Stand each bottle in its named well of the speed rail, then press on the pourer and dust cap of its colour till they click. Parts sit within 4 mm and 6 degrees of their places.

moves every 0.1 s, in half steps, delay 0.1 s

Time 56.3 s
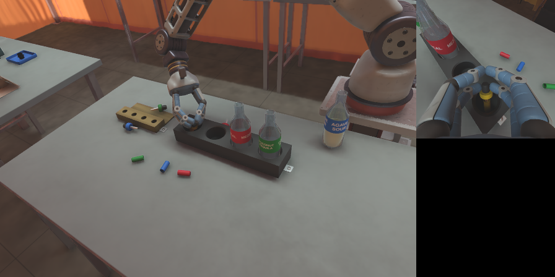C541 R473622415521566428405496469000t519493646i518507646m482514646r482485646e525514447

R501508497512498504500
R502506493517496504500
R503504490523496504500
R506500487527496505500
R507496485531496510500
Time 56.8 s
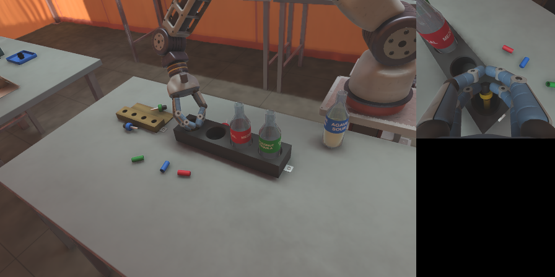C541 R473624414520577439406498466000t519493646i518507646m482514646r482485646e526511443

R507498485535496513500
R507498485535498513500
R505498485535498513500
R505498485537498512500
R506500487537500512500
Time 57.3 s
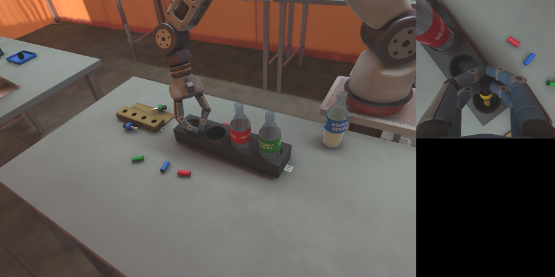C541 R474624411512593466407498463000t519493646i518507646m482514646r482485646e535502432

R507504489537500512500
R505504490537500512500
R503500490534498511500
R504496492529498510500
R500492496520500508500
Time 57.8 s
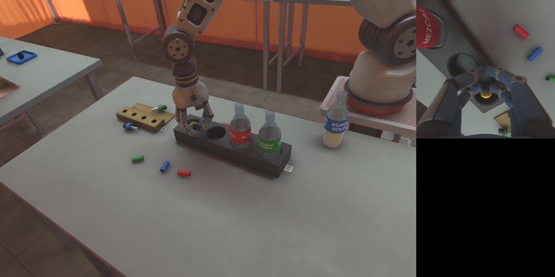C541 R475625409500600500408500462000t519493646i518507646m482514646r482485646e542496420

R499490498513502506500
R500492500
hold
hold
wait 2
R501500502495500498500
